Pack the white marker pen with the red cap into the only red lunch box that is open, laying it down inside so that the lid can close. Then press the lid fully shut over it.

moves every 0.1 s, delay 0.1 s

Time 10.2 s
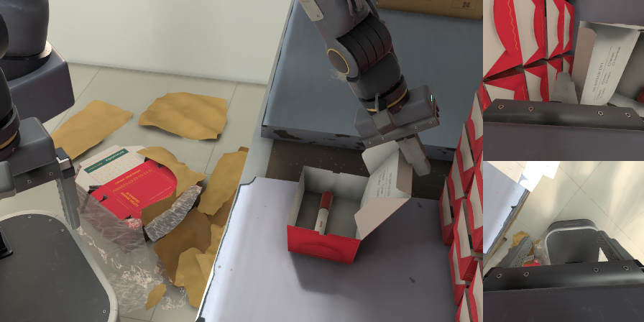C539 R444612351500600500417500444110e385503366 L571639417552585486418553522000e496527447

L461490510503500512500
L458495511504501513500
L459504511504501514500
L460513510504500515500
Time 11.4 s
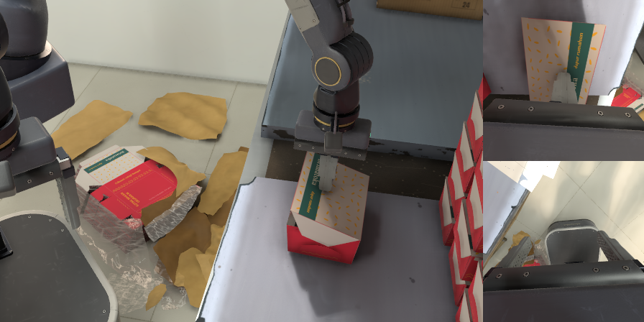C539 R444612351500600500417500444110e385503366 L539659426501600499404501527000e501538458

L499510500
L499509500
L499506500
hold
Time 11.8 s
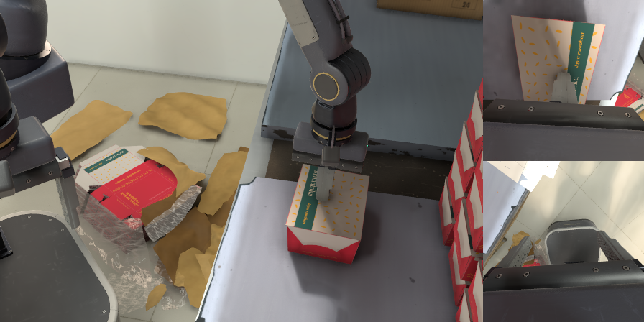C539 R444612351500600500417500444110e386503366 L538663426500600500404500527000e502542457

hold
L499497500
L499488500500500500523
L499474500
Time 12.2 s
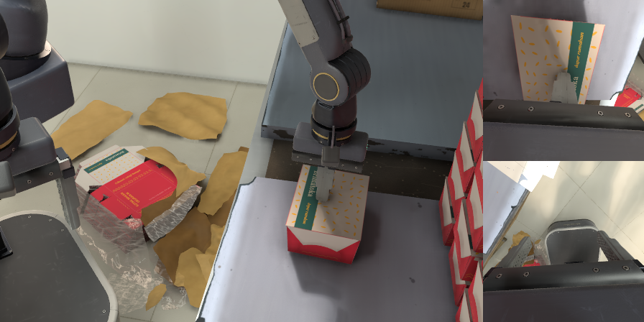C539 R444612351500600500417500444110e386503366 L538662426500600500404500527000e502541457

L499462500500500500540
L499456500500500500540
L499454500500500500540
L499456500500500500540
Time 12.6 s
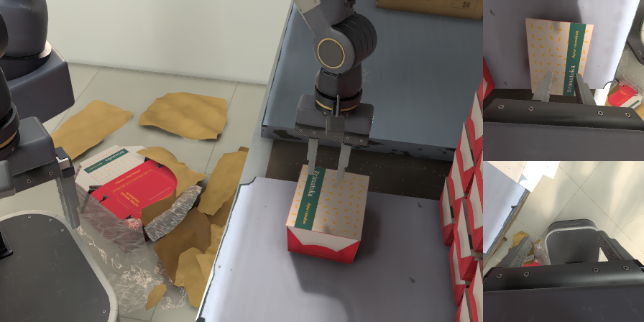C539 R444612351500600500417500444110e385503366 L538646426500600500404500527050e497529459

L499460500500500500540
L499471501500500500540
L499479500500500500531
L499490500
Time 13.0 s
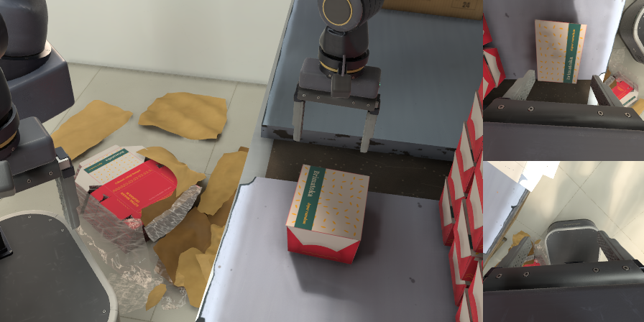C539 R444612351500600500417500444110e386503366 L538633426500600500404500527108e492521461

hold
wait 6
L499498500
hold
hold
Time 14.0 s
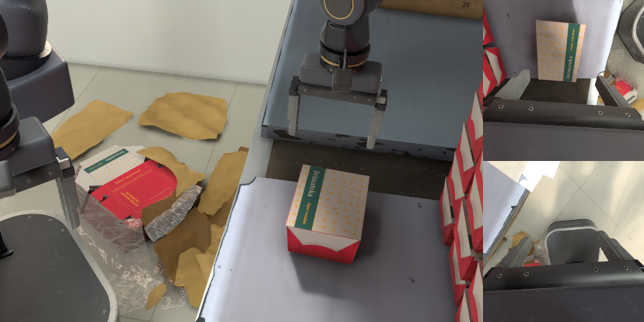C539 R444612351500600500417500444110e386503366 L538632426500600500404500527110e492520461

hold
hold
hold
hold
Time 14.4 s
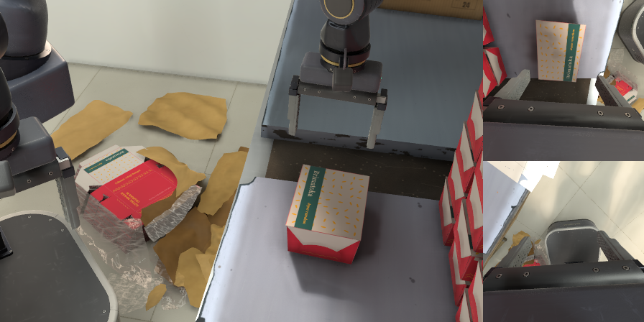C539 R444612351500600500417500444110e386503366 L538632426500600500404500527110e492520461

hold
hold
hold
hold
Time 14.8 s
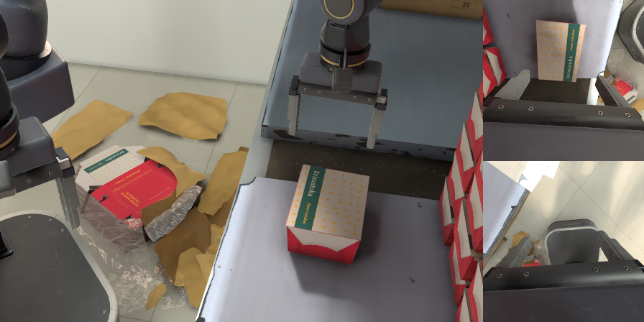C539 R444612351500600500417500444110e386503366 L538632426500600500404500527110e492520461

done
